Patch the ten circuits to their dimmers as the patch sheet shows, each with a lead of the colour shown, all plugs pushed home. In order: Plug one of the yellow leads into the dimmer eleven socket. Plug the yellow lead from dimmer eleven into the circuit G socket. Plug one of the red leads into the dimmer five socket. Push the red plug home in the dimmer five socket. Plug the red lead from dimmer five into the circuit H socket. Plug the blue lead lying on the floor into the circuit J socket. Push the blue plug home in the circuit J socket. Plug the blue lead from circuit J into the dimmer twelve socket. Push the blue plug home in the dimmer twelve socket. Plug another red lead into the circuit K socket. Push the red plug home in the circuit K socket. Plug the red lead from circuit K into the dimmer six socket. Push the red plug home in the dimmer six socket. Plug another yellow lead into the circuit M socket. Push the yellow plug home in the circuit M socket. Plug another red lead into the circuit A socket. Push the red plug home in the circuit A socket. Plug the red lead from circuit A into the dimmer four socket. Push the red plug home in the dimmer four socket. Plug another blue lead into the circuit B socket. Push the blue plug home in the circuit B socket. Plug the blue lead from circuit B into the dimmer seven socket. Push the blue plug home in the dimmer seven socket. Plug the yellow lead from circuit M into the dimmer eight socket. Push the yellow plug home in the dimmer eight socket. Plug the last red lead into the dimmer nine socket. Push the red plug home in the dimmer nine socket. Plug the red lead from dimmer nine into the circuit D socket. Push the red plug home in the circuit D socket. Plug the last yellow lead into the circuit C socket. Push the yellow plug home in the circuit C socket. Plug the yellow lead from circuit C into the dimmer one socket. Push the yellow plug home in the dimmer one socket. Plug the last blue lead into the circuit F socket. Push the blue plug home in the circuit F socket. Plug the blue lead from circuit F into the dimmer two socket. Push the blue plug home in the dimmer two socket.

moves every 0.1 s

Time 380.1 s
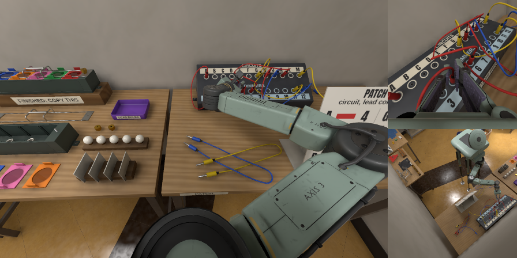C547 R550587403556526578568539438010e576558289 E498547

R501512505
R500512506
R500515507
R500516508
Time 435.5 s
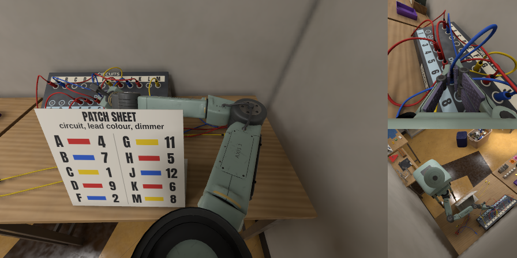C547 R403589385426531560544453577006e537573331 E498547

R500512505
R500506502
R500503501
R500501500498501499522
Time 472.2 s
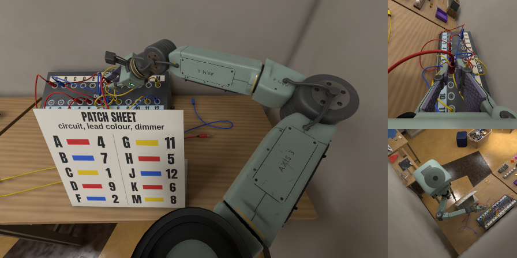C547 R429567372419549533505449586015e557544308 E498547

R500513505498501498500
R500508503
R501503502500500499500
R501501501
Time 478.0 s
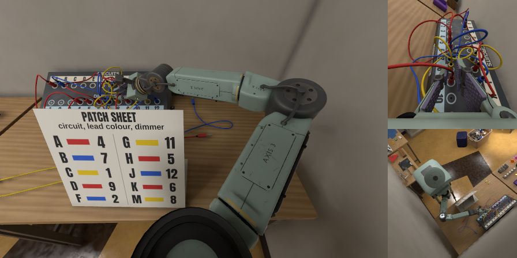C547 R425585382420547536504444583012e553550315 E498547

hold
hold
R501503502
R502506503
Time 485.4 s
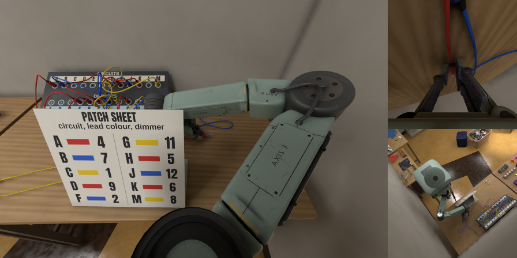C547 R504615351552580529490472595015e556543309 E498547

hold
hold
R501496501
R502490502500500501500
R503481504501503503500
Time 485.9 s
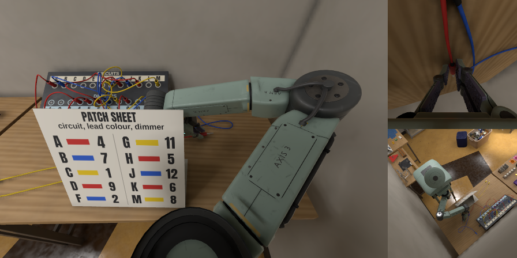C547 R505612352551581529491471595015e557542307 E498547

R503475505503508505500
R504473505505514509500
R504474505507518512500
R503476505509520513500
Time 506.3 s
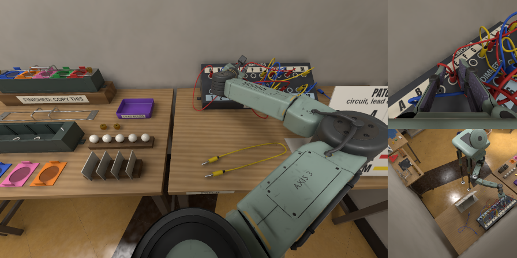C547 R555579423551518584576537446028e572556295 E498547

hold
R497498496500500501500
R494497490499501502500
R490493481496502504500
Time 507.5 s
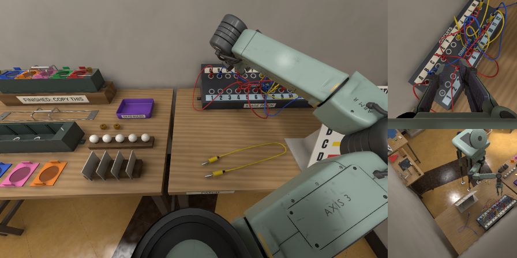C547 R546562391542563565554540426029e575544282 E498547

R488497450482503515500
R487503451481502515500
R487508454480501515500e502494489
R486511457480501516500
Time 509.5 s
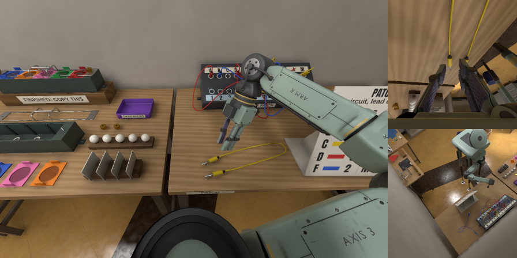C547 R525600330472591470542483411029e582552268 E498547

hold
R498504499497501502500
R495508498493501504500
R494510498490502506500
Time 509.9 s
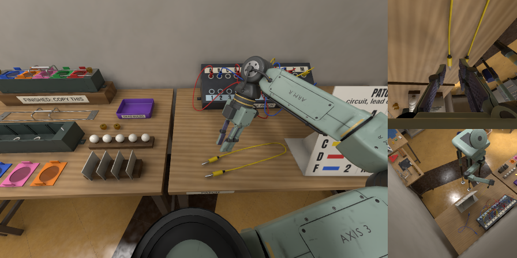C547 R524602329469589466541480411029e582554269 E498547

R494511498488503508500
R494513497487503509500
R494516497489503508500
R494520497493502504500
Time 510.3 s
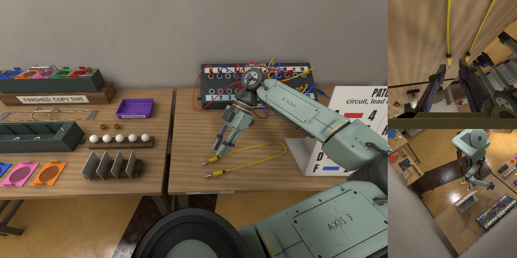C547 R522606328458578454541470414029e583561274 E498547

R494522498
R496518498
R498511499
R499505500
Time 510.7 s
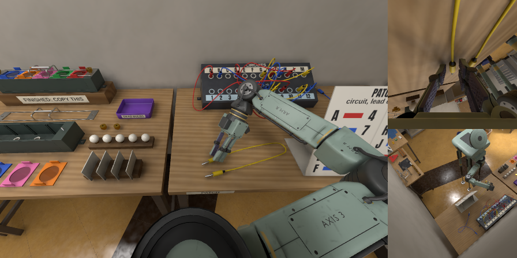C547 R520615328455575451541468414028e583565275 E498547

R500504500500500500500
R500504499500499500472
hold
hold
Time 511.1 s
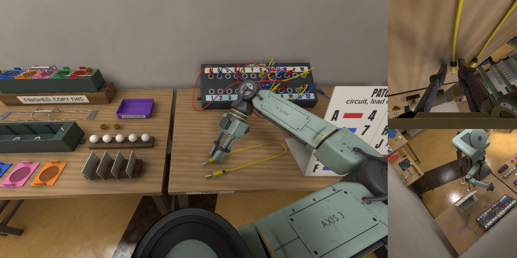C547 R520615328455575451541469414022e583566275 E498547

R500503498499500499500
hold
hold
hold
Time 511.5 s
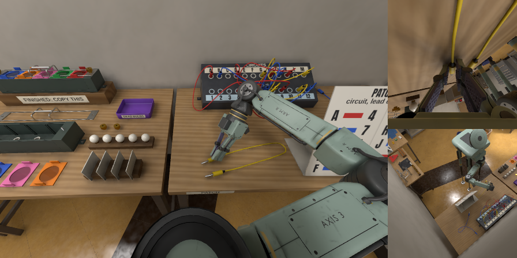C547 R520615328455575451541469414015e583566275 E498547

hold
hold
hold
R501496500
R501490500
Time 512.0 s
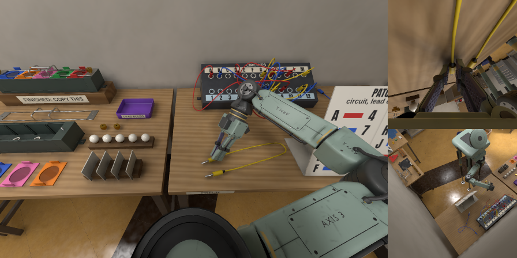C547 R520614328456575451541468415015e583565275 E498547

R501478503501500499500
R503468506503500498500
R506463513508500493500
R509464518513501489500e493469499
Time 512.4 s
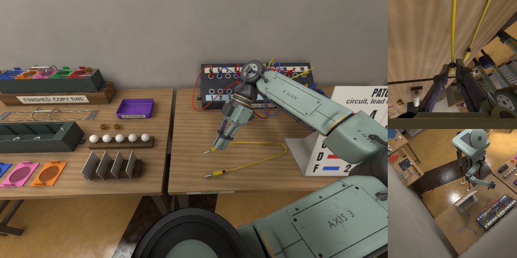C547 R522600332462582458538473412015e581557275 E498547

R510469521517501485500e493469495
R511477522519500484500
R510482523520500483500
R510485523521500483500
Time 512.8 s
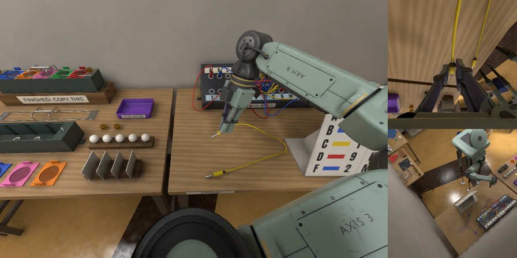C547 R527590342485598484533490406015e578543272 E498547

R511486524521499484500e496483491
R511486525521498485500e500497496
R511487527521498485500e502504499
R511487528522497486500e504510501
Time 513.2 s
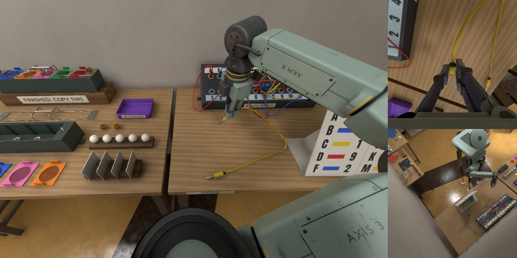C547 R532584353509598516536512408015e577540270 E498547

R511485531522496487500e504507498
R511484533522496488500e501500496
R510483534523496488500e502504497
R509481535523495488500e505515503
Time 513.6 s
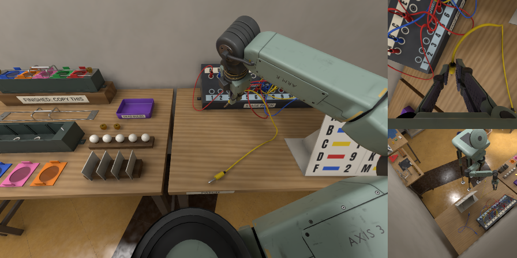C547 R537576368524584549546534418015e578542270 E498547

R509480537522495488500e504514505
R509480536521495487500e501505504
R507478536520495484500
R505478534518495482500
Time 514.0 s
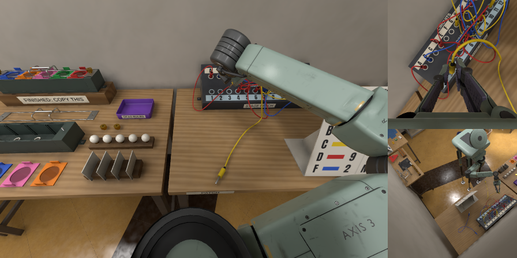C547 R540567384536559573561544434015e579545272 E498547

R504480534516495480500e495499512
R503481532514495479500e497509517
R502483533512495479500e496508519
R501487533510495481500
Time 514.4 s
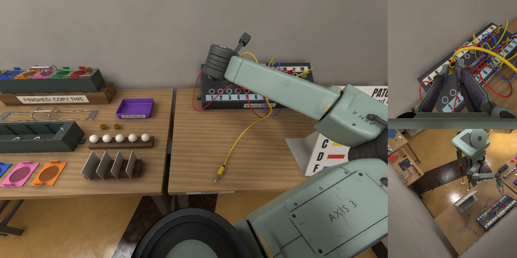C547 R542559396543535583576536446015e577546279 E498547

R501495531507496486500
R501503527504498493500
R501509519501499497500
R500510511
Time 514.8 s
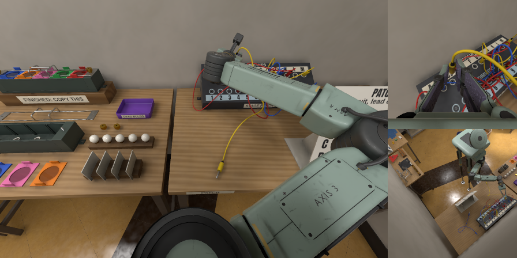C547 R542559408544523587583528451015e574548286 E498547

R501507504500500500500
R500504502
R500502501
hold
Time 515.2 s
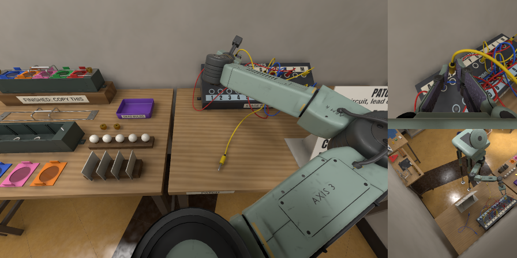C547 R542561409544522587583529451015e574549287 E498547

hold
hold
hold
R500501501
R501503502500501499500
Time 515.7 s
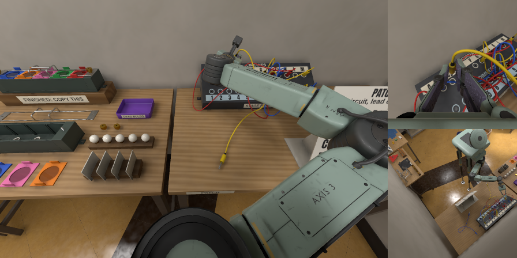C547 R542561409544523587583529451015e574549287 E498547

R501507505500501498500
R500512507e497501506
R500517509500501499500e497506509
R501520512e497512512
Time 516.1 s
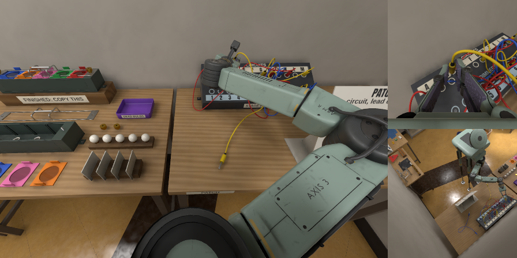C547 R542565412545522587582527450015e573551290 E498547

R500522513e497513512
R500521512e497511510
R500517509
R500513507
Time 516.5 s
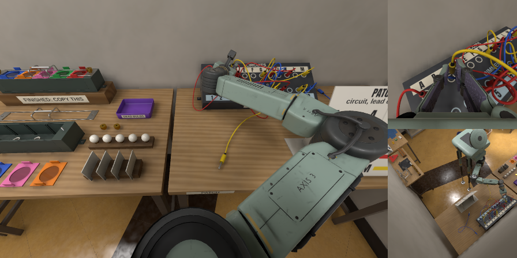C547 R543575417546521586582527450015e572556295 E498547

R499509505
R499505503
hold
R500501501
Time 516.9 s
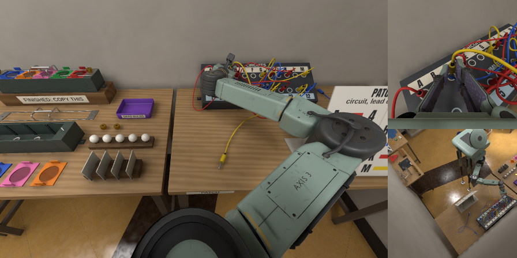C547 R542577419546521586582527450015e572558296 E498547

hold
hold
R500502501500500499500
R499504502
R499506504
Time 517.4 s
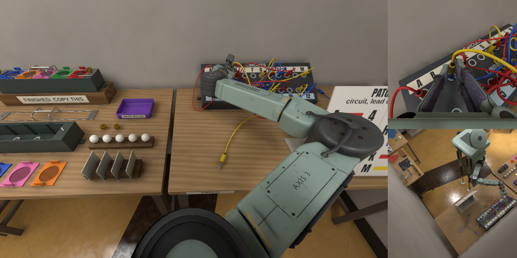C547 R542578419546521586582526450015e572558297 E498547

R499509505
R499512506
R499514507
R500515508e497506506
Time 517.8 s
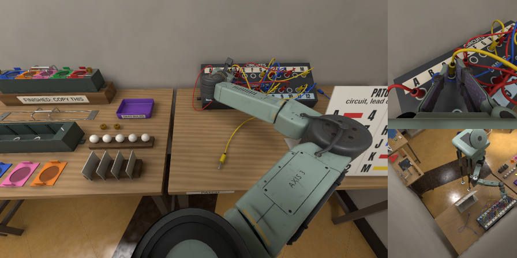C547 R543582422546520586582527450015e571561299 E498547

R500516508e497506506
Re498504504
R500511505
hold
hold
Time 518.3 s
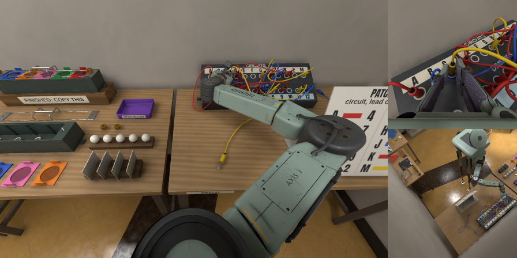C547 R542584423546519587583526450015e570563300 E498547

R500506502
R500503501
R500502500
R500501500499500500510
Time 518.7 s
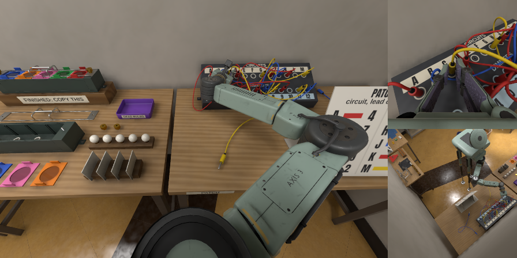C547 R542584422546520587583526450015e571562299 E498547

R499501500499500500507
hold
hold
R500499500
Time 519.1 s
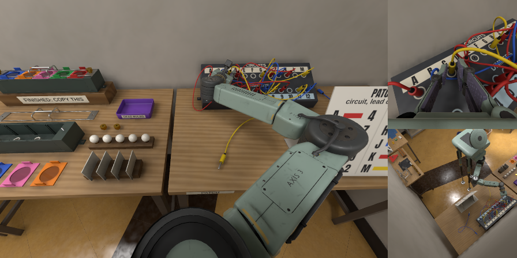C547 R542584422546521586582526450022e570562299 E498547

R501494500
R502488499
R502485498
R502484497e501489495
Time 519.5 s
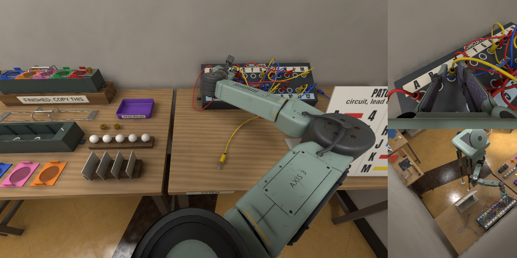C547 R543580422546521586582526450022e571560298 E498547

R502484497e501487494
R503485497e501491495
R502490498
hold
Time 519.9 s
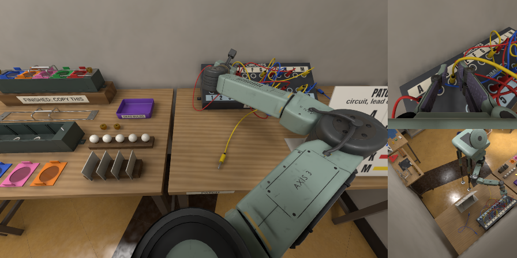C547 R544574421546521586583526450022e571556296 E498547

hold
R501500500500500500488
hold
hold
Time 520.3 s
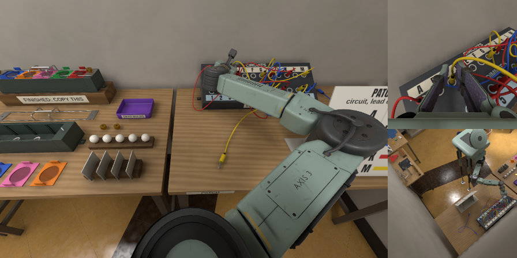C547 R544574421546521586583526450012e571556296 E498547

hold
hold
R500503501
R500506503
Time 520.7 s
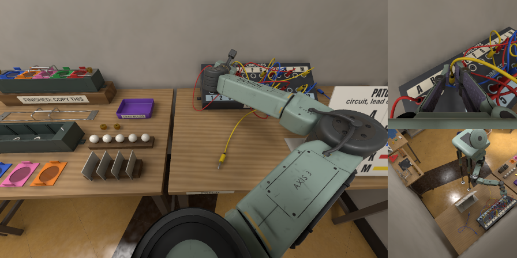C547 R544575421546521586583526450010e571556297 E498547

R500510505
R500512506
R500514506
R500518509
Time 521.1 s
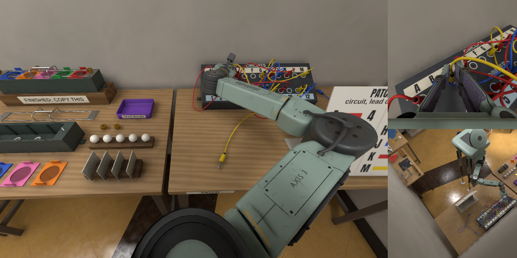C547 R544579423546520586582526450010e571559298 E498547

R500517509
R500515508
R500516509
hold
hold
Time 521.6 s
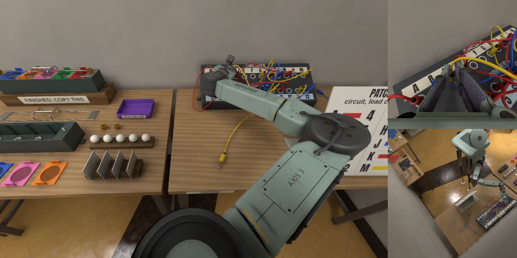C547 R545579424547519586582526449010e570561300 E498547

hold
R500510506
R500505503498499502497e500497499
R500503501e500494498
R500501500500499501519e501498498
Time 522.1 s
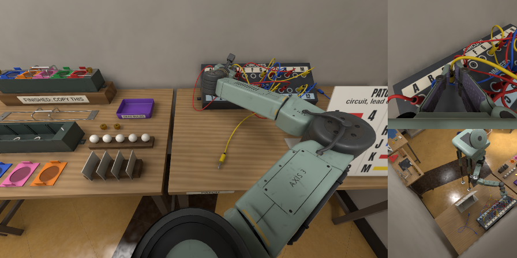C547 R545579423547521586582526449007e570559299 E498547

hold
R499501501
hold
hold
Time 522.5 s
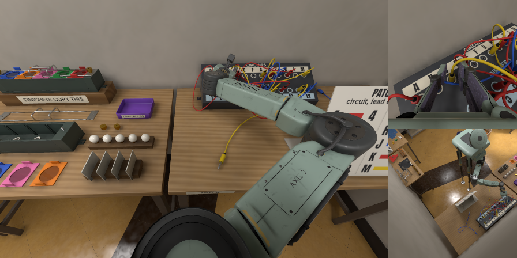C547 R544579423546521586582526450028e571559298 E498547

hold
R499499499
R497499495
R495497490
